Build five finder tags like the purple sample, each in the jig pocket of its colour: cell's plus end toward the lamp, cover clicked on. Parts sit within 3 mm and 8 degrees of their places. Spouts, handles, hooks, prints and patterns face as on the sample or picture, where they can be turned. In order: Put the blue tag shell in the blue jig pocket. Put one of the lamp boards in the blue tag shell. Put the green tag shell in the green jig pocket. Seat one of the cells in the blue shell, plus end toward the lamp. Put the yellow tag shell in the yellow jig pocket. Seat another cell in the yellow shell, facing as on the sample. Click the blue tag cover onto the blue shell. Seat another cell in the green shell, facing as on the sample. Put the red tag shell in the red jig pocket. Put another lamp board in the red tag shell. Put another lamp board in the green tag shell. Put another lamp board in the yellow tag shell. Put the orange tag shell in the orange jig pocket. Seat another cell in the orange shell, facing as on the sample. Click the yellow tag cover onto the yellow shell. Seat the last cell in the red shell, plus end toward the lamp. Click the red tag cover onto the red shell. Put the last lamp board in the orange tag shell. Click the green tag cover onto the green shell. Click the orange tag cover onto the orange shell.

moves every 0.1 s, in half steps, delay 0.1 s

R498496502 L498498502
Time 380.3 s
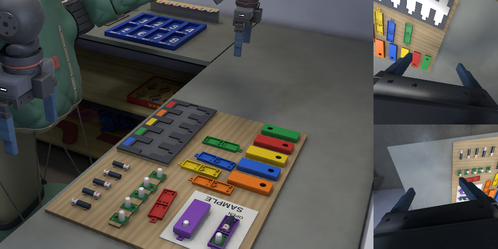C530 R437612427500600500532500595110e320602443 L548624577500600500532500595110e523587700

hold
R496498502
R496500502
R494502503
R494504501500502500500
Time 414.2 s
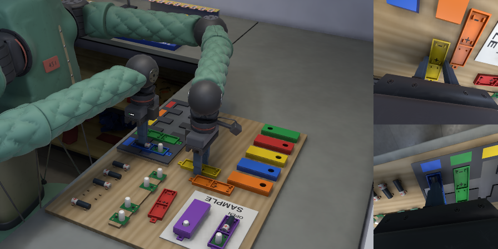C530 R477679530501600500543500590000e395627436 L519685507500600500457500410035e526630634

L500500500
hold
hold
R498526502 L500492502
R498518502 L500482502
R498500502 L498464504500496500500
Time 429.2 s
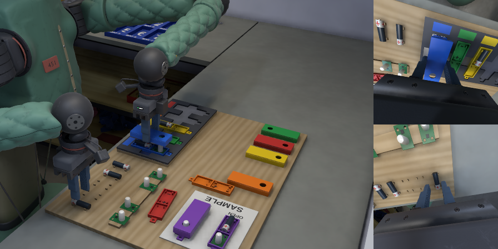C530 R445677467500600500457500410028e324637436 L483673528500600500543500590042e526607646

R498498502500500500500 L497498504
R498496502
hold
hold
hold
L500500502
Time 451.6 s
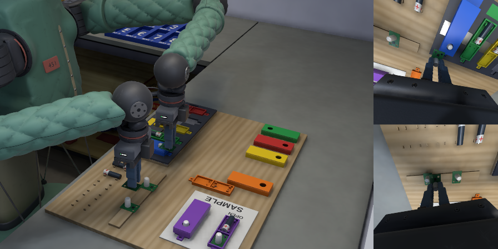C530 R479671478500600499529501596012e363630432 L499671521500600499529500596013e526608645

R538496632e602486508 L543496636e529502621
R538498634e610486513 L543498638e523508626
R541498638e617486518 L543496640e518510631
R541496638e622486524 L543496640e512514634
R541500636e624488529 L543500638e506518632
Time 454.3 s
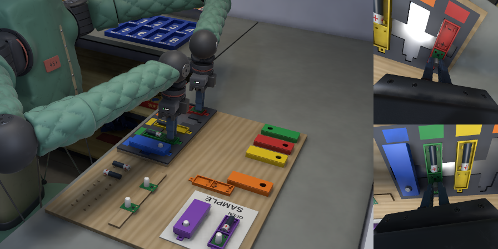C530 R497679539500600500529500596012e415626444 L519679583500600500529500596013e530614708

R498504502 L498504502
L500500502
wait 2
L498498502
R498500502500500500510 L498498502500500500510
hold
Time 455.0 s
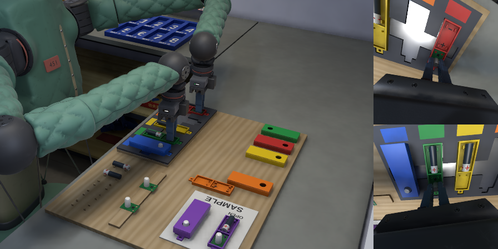C530 R497680539500600500529500596012e415626444 L519680583500600500529500596013e530614708

hold
R500496502
hold
R498490502 L498492502
R498484502 L498486502
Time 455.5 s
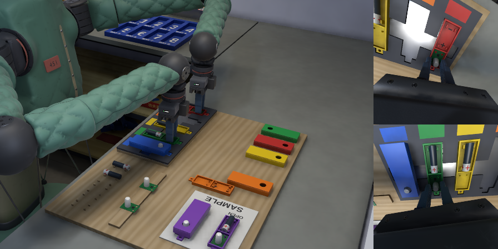C530 R497680538500600500529500596022e415626444 L519680583500600500529500596023e530614708

R498470502e504486503 L498474502
R498460500500504500500 L498466502
R495460493500514500500 L498468500498502500500
R491472479500528500505 L499478494498508500527
R485482459500550500500 L501488476500528500500
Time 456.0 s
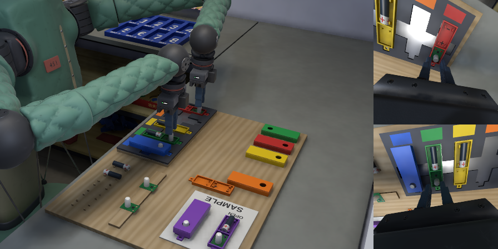C530 R497672536500600500538500592026e413622443 L519674583500600500531501595028e530612708

R479492444500572500500 L502494453500550500500
R475496428500590500500e437504477 L503498425500576500500e516516417
R472498421500600500500e429502476 L505498405500598500500e516518395
R470496421500602500500e429504478 L505496393500608498500e512520386
R470498421500604500500e429510480 L507498390498614498500e508526384
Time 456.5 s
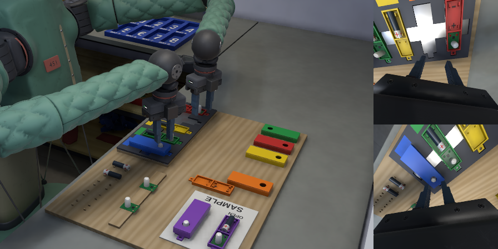C530 R491672518500600500592500539027e395623437 L521673563500600500585500553050e533614688

R473496423498600500500e436510486 L507498392498614500500e505528387
R472496421498602500500e434512486 L507498392498616500500e498524383
R473496423498600500500e436510488 L505496393500612498500
R473496423500598500500 L506496397500610498500
R473494425500598500500 L505496395498610500500
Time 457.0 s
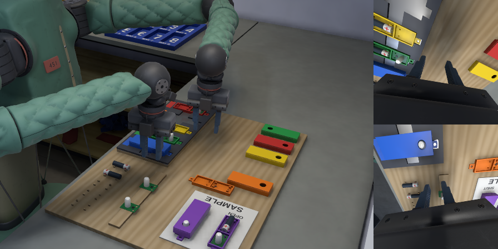C530 R484672498500600500589500454027e376625433 L523673535500600501591500459050e532618661

R471498425500598500500 L508498396498610500500e480530386
R473496429498596500500 L508498400498606498500e475520390
R475496426498596500500 L506498401498606498500e469514391
R475496426498594500500 L506498399498606498500
R474498431500590500500 L506502401498604498500
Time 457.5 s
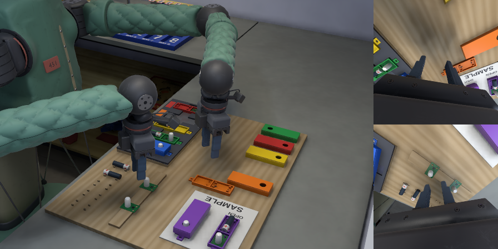C530 R477672478500600500523500403027e361628432 L525674508499600500519500402050e525622635

R476498436500584500500 L505510407498600498500e457528392
R480500450500568500500 L505516423500584500500e457522409
R486500467498546500500 L503518445500560498500
R494500485498524500500 L503514473498532498500
L501506492498514498500
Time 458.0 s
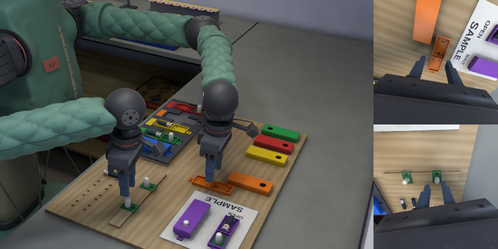C530 R473673466500600500472500404027e353630432 L526678490500600501458500409050e518626617

R498496502500502500500 L502498502
R498496502
hold
hold
R498504502 L498504502
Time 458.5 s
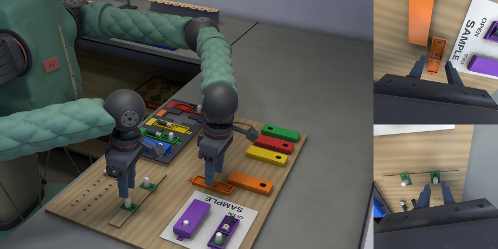C530 R473673466500600500471500404027e353630432 L526678490500600500456500410050e518626617

R498514504 L498512502
R498526502 L498520502
R500530502 L500522502
R498528502 L498522502
R498522502e504500500 L498518504
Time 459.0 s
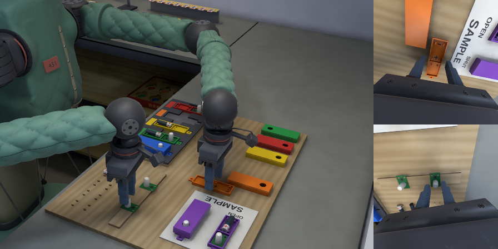C530 R473680466500600500471500404027e352632432 L526684490500600500456500410050e518630617

R498510502 L498510504
R498502502
L498498502
R500498502
hold
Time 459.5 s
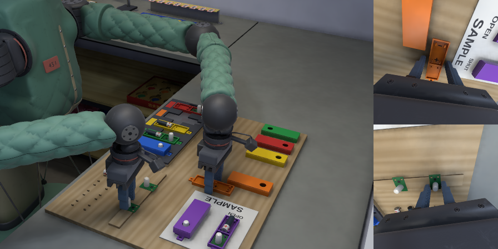C530 R473682466500600500471500404027e352631432 L526685490500600500456500410050e518631617

hold
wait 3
R498494504 L498496504
hold
hold
hold
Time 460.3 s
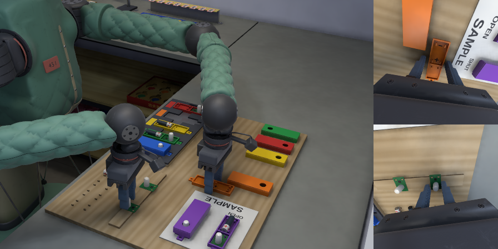C530 R473681466500600500471500404027e352631432 L526685490500600500456500410050e518631617

R498496502500500500480 L498496502500500500478
hold
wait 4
R498496502498500500495
R498492502 L498490502500500500504
R500484504 L498482504
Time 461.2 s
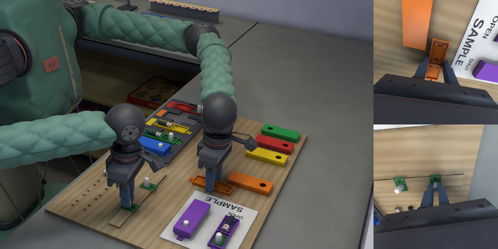C530 R473681466500600500471500404013e352631432 L526685490500600500456500410035e518630617

R501466508500494500500 L501460510500494500500e493482491
R504450516500486500500 L502438520498486500500
R511448539500464500500 L507416545498464500500
R520456564500440500500e550476500 L513410575500440500500
R531474587500416500500 L521424606500416502500
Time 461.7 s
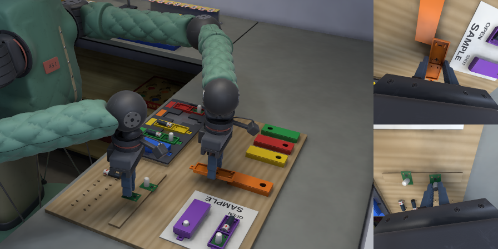C530 R475673471500600500488500401013e358629432 L527672496501600499473500404035e522622626

R534486601500400500500 L523442624500400502500e536468602
R537498608500390500500 L526468636500388502500e536478617
R537496610502388500500 L524484636502388502500
R537498610502386500500 L525496638502386502500
R540496612500384500500e605486516 L525496640500384500500e523498622
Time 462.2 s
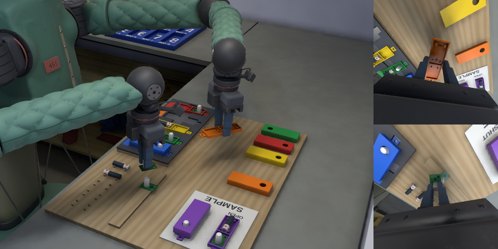C530 R484670496500600500571500429013e378624433 L533662527500600500558500419035e531615657

R538498614500384500500e607484521 L527498642500382500500e515492627
R538496614500386500500e610488525 L525498642500384502500e507490624
R538498614502386500500e610496531 L525500642500384502500e501494623
R537496610502386500500e611498535 L524500636502386502500e494496620
R538498612500384500500e614500543 L527498638502384502500e489494624
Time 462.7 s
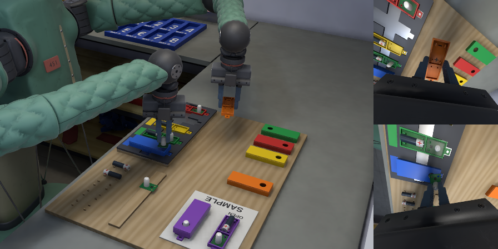C530 R494670525500600500597500523013e405621440 L540662563500600499600500508035e532611693

R537498610500388500500e612500547 L526496636500388500500
R534502603500396500500 L523498628500396500500
R531504591500406500500 L520498614500406500500
R522512566502432500500 L514502581500432502500
R513518541502458500500 L508502549502458500500
